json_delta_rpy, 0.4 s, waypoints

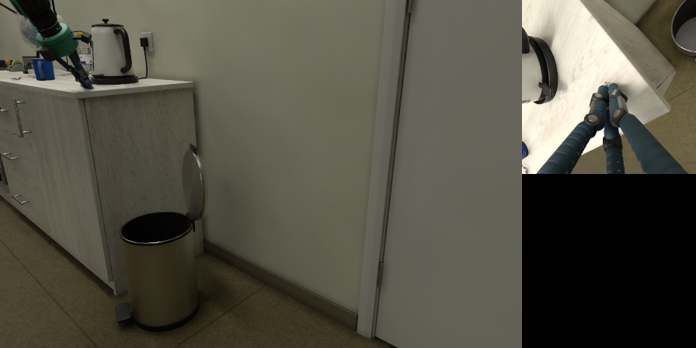R 775 651 819, 52 25 -82, 1 -96 -29, 4. Camera 219 -648 924, 70 64 -32, 67 -74 -1

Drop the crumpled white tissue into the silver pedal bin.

{"arm": {"position": {"x": 0.9, "y": -3.9, "z": 21.3}, "grip": 0.00}}
